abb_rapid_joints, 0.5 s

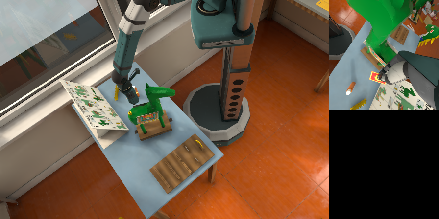R joints -37 62 86 32 -76, 491 290 996, 24 -55 -80, -30 74 -60, 0, tips 16 40 124, 18 51 126, 6 45 62. Torso joints 898. Base. Camera 167 980 2108, 12 -47 -88, -99 1 -14
MoveAbsJ [-37.1,61.7,85.5,32.4,-75.5], vmax, fine, tool0;
g_MoveTo 0.0;
Set_thumb [16.2,40.3,124.2];
Set_index [17.7,51.5,125.6];
Set_middle [6.4,44.9,62.3];
Set_torso [897.5];
Set_base [0.0,0.0,0.0];

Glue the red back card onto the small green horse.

MoveAbsJ [-42.7,76.5,53.0,63.2,-44.0], vmax, fine, tool0;
Set_thumb [19.1,48.4,121.2];
Set_index [17.8,41.4,122.1];
Set_middle [6.4,44.9,62.2];
